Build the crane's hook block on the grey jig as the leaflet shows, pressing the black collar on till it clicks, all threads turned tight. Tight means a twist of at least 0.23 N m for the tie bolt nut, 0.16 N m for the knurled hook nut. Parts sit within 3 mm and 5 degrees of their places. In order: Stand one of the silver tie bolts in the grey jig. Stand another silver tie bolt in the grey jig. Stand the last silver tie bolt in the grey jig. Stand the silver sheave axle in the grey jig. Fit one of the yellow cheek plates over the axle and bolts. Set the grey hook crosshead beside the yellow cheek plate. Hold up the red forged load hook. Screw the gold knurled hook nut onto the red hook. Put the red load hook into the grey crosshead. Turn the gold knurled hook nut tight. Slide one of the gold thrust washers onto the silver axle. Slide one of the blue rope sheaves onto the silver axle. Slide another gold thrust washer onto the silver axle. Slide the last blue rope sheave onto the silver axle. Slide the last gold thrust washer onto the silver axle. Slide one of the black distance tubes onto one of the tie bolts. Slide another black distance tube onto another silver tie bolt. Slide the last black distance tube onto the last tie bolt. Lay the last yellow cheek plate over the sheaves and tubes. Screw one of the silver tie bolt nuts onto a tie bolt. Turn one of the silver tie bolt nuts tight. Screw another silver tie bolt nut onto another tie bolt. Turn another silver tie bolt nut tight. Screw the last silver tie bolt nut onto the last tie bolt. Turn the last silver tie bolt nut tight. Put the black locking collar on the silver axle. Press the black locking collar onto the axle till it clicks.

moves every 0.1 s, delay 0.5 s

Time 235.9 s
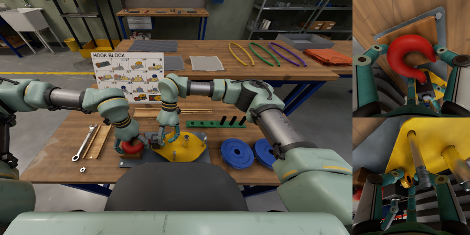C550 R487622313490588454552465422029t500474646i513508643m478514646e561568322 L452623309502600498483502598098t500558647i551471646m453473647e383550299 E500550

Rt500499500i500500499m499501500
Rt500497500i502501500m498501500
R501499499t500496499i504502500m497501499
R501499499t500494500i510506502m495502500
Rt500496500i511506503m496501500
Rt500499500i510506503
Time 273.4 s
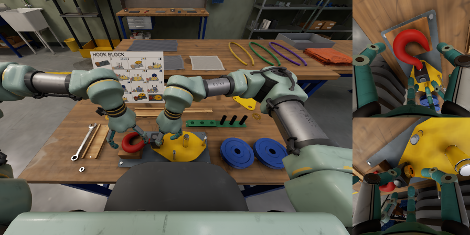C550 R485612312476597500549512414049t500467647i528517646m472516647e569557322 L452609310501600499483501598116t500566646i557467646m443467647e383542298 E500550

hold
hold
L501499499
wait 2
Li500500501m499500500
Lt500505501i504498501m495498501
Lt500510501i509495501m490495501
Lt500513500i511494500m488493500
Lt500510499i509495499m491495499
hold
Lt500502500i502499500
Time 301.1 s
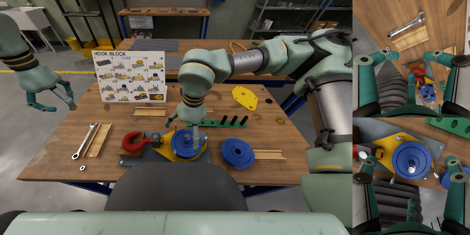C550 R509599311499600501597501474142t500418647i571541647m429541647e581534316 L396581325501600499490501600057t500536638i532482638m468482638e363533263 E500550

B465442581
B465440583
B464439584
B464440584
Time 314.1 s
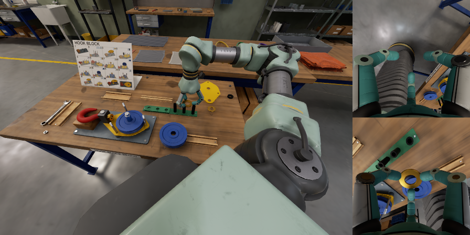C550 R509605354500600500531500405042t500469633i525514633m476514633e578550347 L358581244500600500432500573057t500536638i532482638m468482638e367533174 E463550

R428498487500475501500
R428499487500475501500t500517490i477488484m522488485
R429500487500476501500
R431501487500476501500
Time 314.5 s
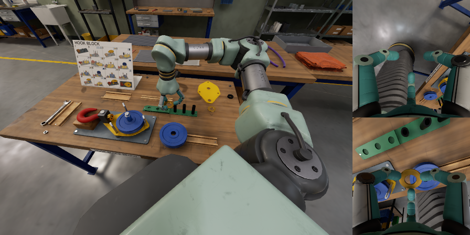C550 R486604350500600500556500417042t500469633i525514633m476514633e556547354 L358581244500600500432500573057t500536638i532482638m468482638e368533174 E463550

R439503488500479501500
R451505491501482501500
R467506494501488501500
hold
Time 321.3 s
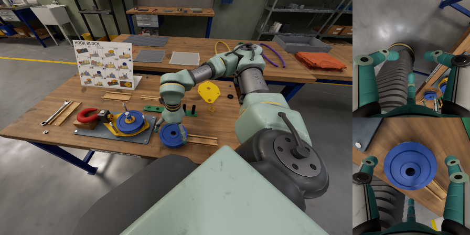C550 R495621327500600500599500512142t500418646i571541647m429541647e559552354 L358581244500600500432500573057t500536638i532482638m468482638e368533174 E463550

R500525500
R500521499
R501516499
R501509499
hold
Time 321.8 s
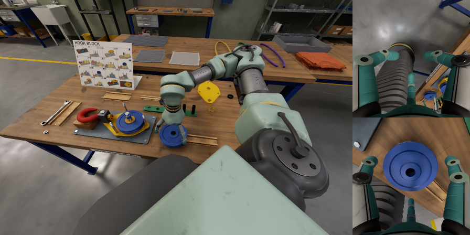C550 R495623327500600500599500512142t500418646i571541647m429541647e559553354 L358581244500600500432500573057t500536638i532482638m468482638e368533175 E463550

hold
Rt500505500i496498500m504498500
Rt500513500i489494500m511494500
Rt500512500
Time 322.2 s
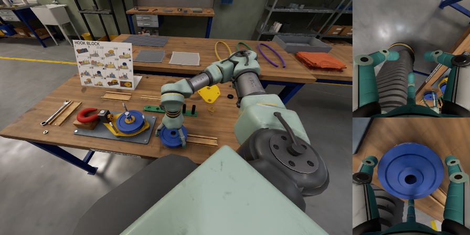C550 R495630327500600500599500512142t500418646i571541647m429541647e558558354 L358581244500600500432500573057t500536638i532482638m468482638e368533174 E463550

Rt500501501i499499500m501499500
Rt500513504i481489505m519488505
Rt500530504i459476503m541475503
Rt500545501i443467496m557467496
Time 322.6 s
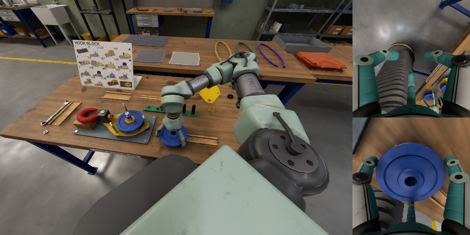C550 R495631327500600500599500512142t500421647i569539647m431539647e558558354 L358581244500600500432500573057t500536638i532482638m468482638e368533174 E463550

Ri445467495
hold
Rm555468495
hold
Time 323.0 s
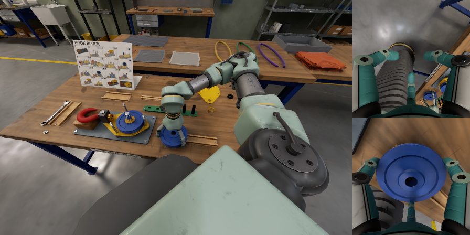C550 R495631327500600500599500512133t500425647i564537647m436537647e558559354 L358581244500600500432500573057t500536638i532482638m468482638e368533174 E463550

hold
R501495500
R501489500
R500477500500502500500
R498464500500505500500
R494449501500508500500
R489439502500510500500
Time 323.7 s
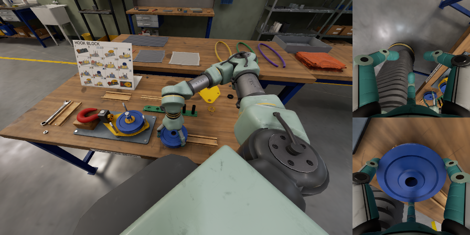C550 R495631327500600500599500512131t500426647i563537647m437537647e558559354 L358581244500600500432500573057t500536638i532482638m468482638e368533174 E463550

R481433505500511500500
R474433507500511500500i446466495m555466495
R465437509500512500500
R457443511500512500500
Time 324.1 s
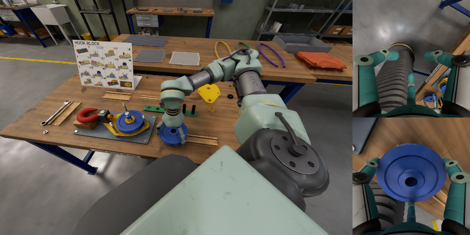C550 R494625327500600500600500509131t500426647i563537647m437537647e558556354 L358581244500600500432500573057t500536638i532482638m468482638e368533174 E463550

R449452513500512500500
R443460515500512500500
R438471517500512500500
R435481518500512500500
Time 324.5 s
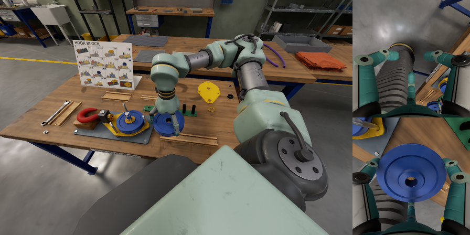C550 R488605329500600500600500498131t500426647i563537647m437537647e555546354 L358581244500600500432500573057t500536638i532482638m468482638e368533174 E463550

R434494518500512500500
R435506518500512501500
R441521516501511501500
R449533514501511501500
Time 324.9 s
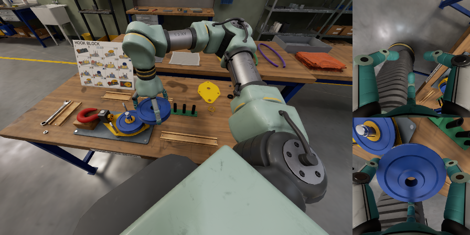C550 R472591333500600500599500484131t500426647i563537647m436537647e542536354 L358581244500600500432500573057t500536638i532482638m468482638e368533174 E463550

R464538511501509501500
R479537507501508501500
R491525504
R498513501
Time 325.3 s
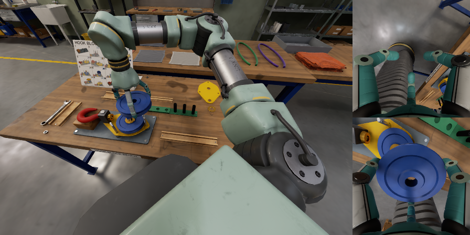C550 R451589339501600499596499472131t500426647i563537647m436537647e523533352 L358581244500600500432500573057t500536638i532482638m468482638e368533174 E463550

hold
Rt500543501i447465495m554466495
hold
hold
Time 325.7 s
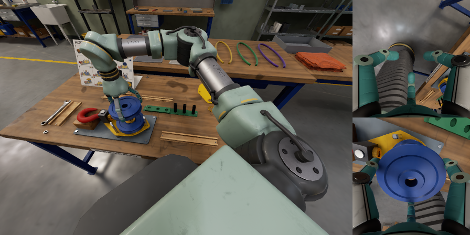C550 R440601342500600500593500462131t500426647i563537647m436537647e510540350 L358581244501600500432500573057t500536638i532482638m468482638e368533174 E463550

R501499500
R500500500500500501500
R500503499
R500506499
R501509499
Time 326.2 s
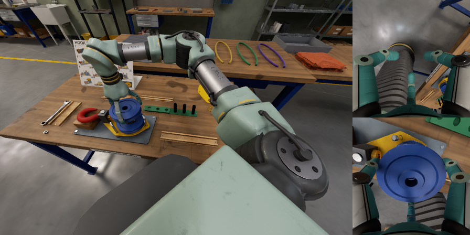C550 R439603343500600500592500461131t500426647i563536647m437536647e509543350 L358581243501600500432500573057t500536638i532482638m468482638e368533174 E463550

R502510500
R502508500
hold
hold
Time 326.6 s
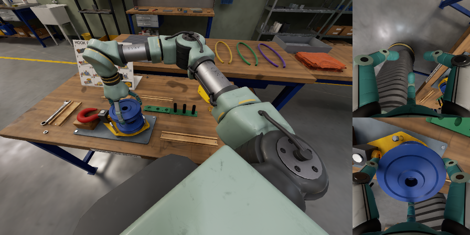C550 R438604343499600500592501461131t500426647i563536647m437536647e509543350 L358581244501600500432500573057t500536638i532482638m468482638e368533174 E463550

hold
Rm554465495
hold
R502504499
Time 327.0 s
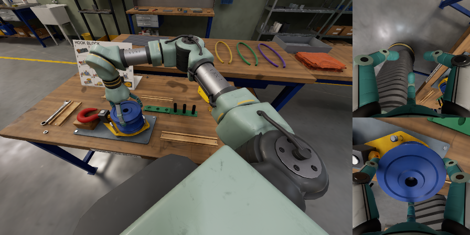C550 R438608343499600500592501461131t500426647i563536647m437536647e509546350 L358581244501600500432500573057t500536638i532482638m468482638e368533174 E463550

R501517499
R502526499
R501527500
R502520500
hold
R502503499
hold
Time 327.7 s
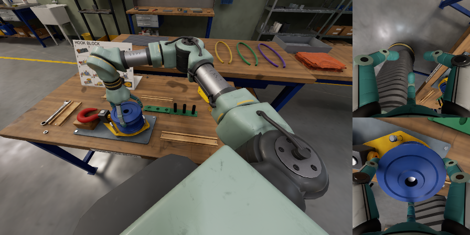C550 R438609343499600500592501461131t500425647i563536648m436536647e509547350 L358581244501600500432500573057t500536638i532482638m468482638e368533174 E463550

hold
Rt500542501i447464495m554465495
R501499500t500532502i459473500m541473500
Rt500511502i486491503m514491503
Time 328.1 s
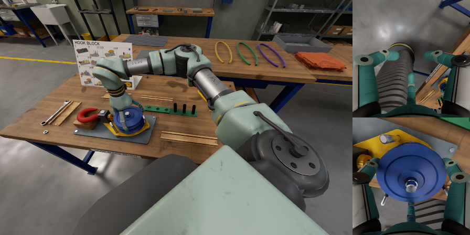C550 R438617343499600500592501461131t500425647i563536648m436536647e509552351 L358581244501600500432500573057t500536638i532482638m468482638e368533174 E463550

Rt500499500i500501500m499500500
Rt500499500i501501500m498501500
Rt500498501i502501501m498501501
Rt500497501i502501501m498501501
Rt500495500i503502500m498502500
Rt500497500i503502500m497502500
R502497499
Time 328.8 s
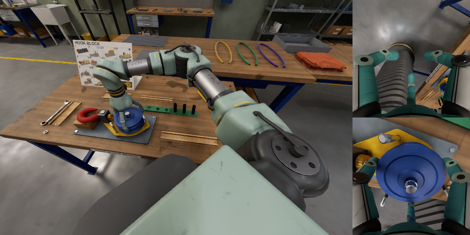C550 R438617343499600500592501461136t500423646i565537647m434537647e509552351 L358581244500600500432500573057t500536638i532482638m468482638e368533174 E463550

R502485500i501501500m499501500
R503472500t500505500i497498500m504498500
R507465502500501500500t500513500i490494500m511494500
R515467503499503500500i491495499m509495499
R532473509499505500500t500509499i492496499m508496499
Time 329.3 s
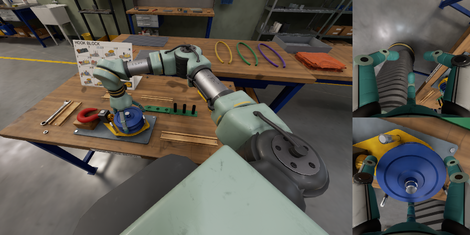C550 R438618343499600500592501461142t500417647i570540647m429540647e509552351 L358581244501600500432500573057t500536638i532482638m468482638e368533174 E463550

R549480514500506500500t500506499i492496499m509495499
R563487518500508500500t500505500i491495500m510495500
R571493520500508500500t500506500i490494500m510494500
R574498521500509500500t500507500i490494500m510494500
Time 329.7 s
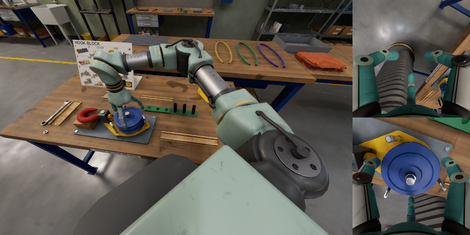C550 R439610343499600500592501461131t500426647i564537648m437536648e510548351 L358581244501600500432500573057t500536638i532482638m468482638e368533174 E463550

R574501521500509500500t500508500i490494500m510494500
R574503521500509499500t500508500i490494500m510494500
R574505521500509499500t500508500i490494497m510494496
R574507521499509499500t500508500i490494493m509495493
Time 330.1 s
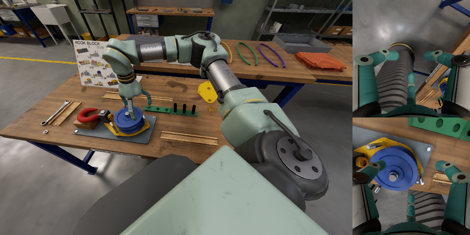C550 R453604347499600500589501454109t500435647i554531647m447531647e522544353 L358581244501600500432500573057t500536638i532482638m468482638e368533174 E463550

R574508521500509500500t500508500i496498497m505497495
R574510521500509500500t500510497i497498496m503499497
R573511521500509500500t500510495i500500499m501500500
R573512521500509499500t500508499i488493494m511494495
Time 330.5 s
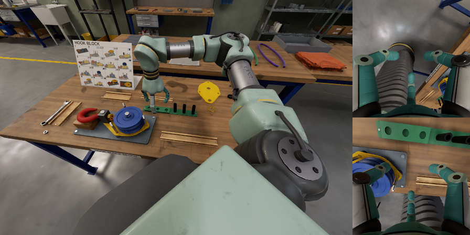C550 R476605354499600500584501446084t500445647i542524647m459524647e544544355 L358581244501600500432500573057t500536638i532482638m468482638e368533174 E463550

R572513521500509499500t500501499i499500499m500500499
R572515521500509499500t500505499i496497499m504497499
R572517520500509499500t500514495i488493496m511493496
R571519520500509500500t500501497i502501501m498501501
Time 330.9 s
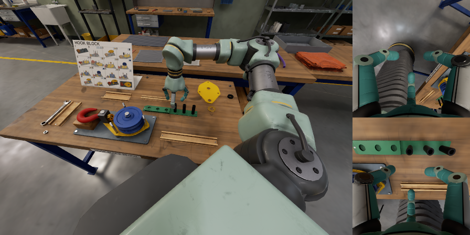C550 R499608361499600500578501438065t500456645i534519641m467519641e566547351 L358581244501600500432500573057t500536638i532482638m468482638e368533174 E463550

R571521520500509500500i507504501m493504501
R568525519500509500500t500493499
R564529518500508499500m495503501
R551531514500507499500
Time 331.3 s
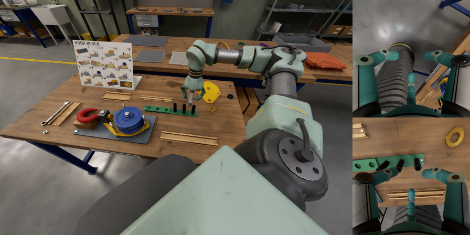C550 R521612368499600500572501430053t500463643i529516639m471517639e585551343 L358581244500600500432500573057t500536638i532482638m468482638e367533174 E463550

R537529510500506499500
R521520505
R510510502
hold
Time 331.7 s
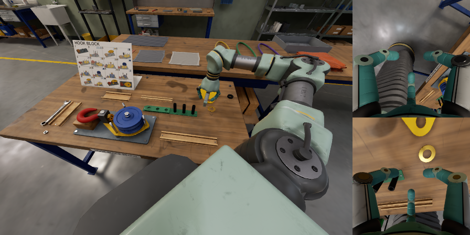C550 R542619375499600500565500424058t500463640i532518639m468518639e598555334 L358581244500600500432500573057t500536638i532482638m468482638e367533174 E463550

hold
hold
hold
hold
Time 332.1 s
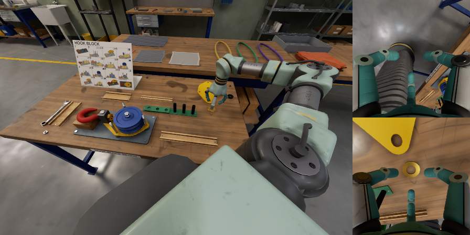C550 R554628378500600499560500420060t500462639i533519639m467519640e603557329 L357581244500600500432500573057t500536638i532482638m468482638e367533175 E463550

R499499499
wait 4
R499509499
R498520499
R498526499
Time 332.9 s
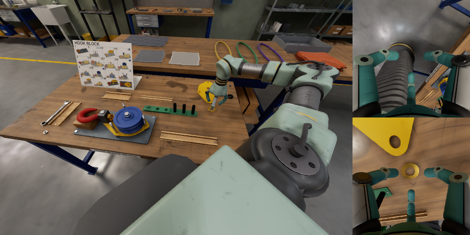C550 R554629379500600500560500420060t500462639i533519639m467519640e603557329 L358581244500600500432500573057t500536638i532482638m468482638e367533175 E463550

R499525499t500502498i496498495m503498495
R500519499t500506494i495497494m504498494
R500514499t500506493m504498494
R500508499t500503496i496498497m504498497
Ri496498499m504497499
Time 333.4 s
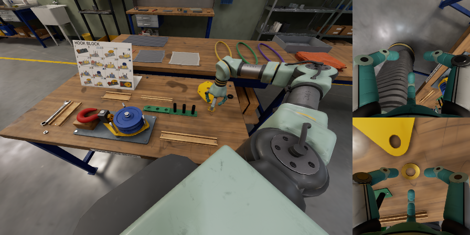C550 R554631379500600500560500420060t500462639i533519639m467519640e603557330 L358581244500600500432500573057t500536638i532482638m468482638e367533175 E463550

Rm504498500
Rt500501500i495497500m505497500
Rt500503500i500500499m500500499
Rt500500501i498500499m502499499
